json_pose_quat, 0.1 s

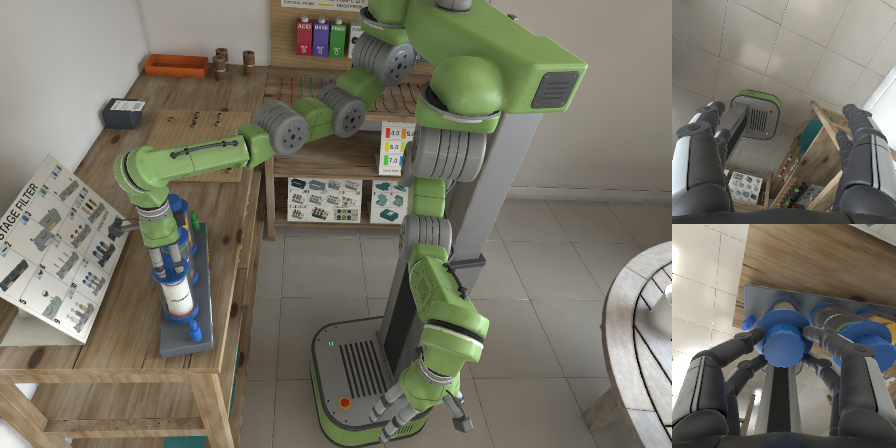R 620 94 222, 0 0 -100, 20 -98 0, 42, tips 19 -29 146, 18 29 146, -18 29 146, -18 -28 146. L 180 511 221, 0 0 -100, 98 20 0, 126, tips 18 74 147, 18 -74 147, -18 -74 147, -18 74 147. Base. Camera 444 788 965, -21 -70 -68, -97 21 8
{"right": {"position": [0.620, 0.094, 0.222], "rotation": [0.001, -0.995, -0.101, 0.000], "gripper": 0.042, "thumb": [0.019, -0.029, 0.146], "index": [0.018, 0.029, 0.146], "middle": [-0.018, 0.029, 0.146], "ring": [-0.018, -0.028, 0.146]}, "left": {"position": [0.180, 0.511, 0.221], "rotation": [0.001, 0.634, 0.773, -0.001], "gripper": 0.126, "thumb": [0.018, 0.074, 0.147], "index": [0.018, -0.074, 0.147], "middle": [-0.018, -0.074, 0.147], "ring": [-0.018, 0.074, 0.147]}, "base": [0.000, 0.000, 0.000]}

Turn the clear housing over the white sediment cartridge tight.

{"right": {"position": [0.620, 0.094, 0.221], "rotation": [0.000, -0.953, -0.301, 0.001], "gripper": 0.044, "thumb": [0.018, -0.030, 0.146], "index": [0.018, 0.030, 0.147], "middle": [-0.018, 0.030, 0.147], "ring": [-0.018, -0.029, 0.146]}}
